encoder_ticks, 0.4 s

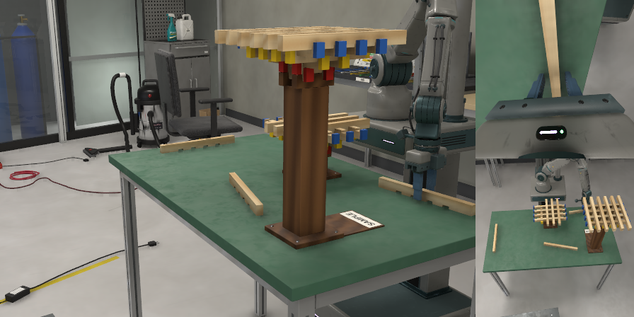R joints -74 43 -15 117 28 23 118, 271 392 799, -1 0 -100, -99 -14 1, 40. Torso joints 529. Base. Camera 1369 1476 1293, -44 -86 -26, -89 45 -1
1206,2542,1875,3376,2371,2315,3392,40,529,0,0,2048

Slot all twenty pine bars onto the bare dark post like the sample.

1206,2542,1875,3376,2372,2314,3392,0,529,0,0,2048
